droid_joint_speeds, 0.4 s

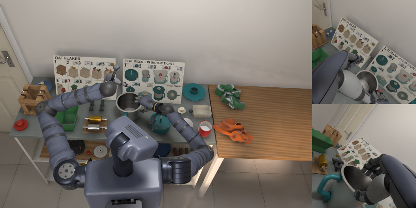R joints 38 37 -42 99 73 -35 -22, 601 -66 190, 35 45 -82, 50 65 57, 45, tips 15 18 124, 21 78 126, 4 78 125, -12 76 122, -27 78 109. L joints 98 27 -70 111 -126 98 -37, 569 26 450, 47 -59 -66, -67 -73 17, 96, tips 15 12 123, 21 -106 124, 4 -106 125, -13 -107 122, -28 -104 102. Torso joints 792. Base. Camera -392 -48 1460, 62 -8 -78, -7 -100 5

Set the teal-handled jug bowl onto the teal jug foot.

[0.04, -0.11, -0.04, -0.22, 0.11, 0.05, -0.21, 0.75, 0.000, 0.011, -0.001, 0.000, -0.014, -0.001, 0.000, -0.012, -0.002, 0.000, -0.005, 0.000, 0.000, -0.004, 0.000, 0.00, 0.00, 0.00, 0.00, 0.00, 0.00, 0.00, 0.00, 0.000, 0.000, 0.000, 0.000, 0.000, 0.000, 0.000, 0.000, 0.000, 0.000, 0.000, 0.000, 0.000, 0.000, 0.000, 0.000, 0.000, 0.000, 0.000]
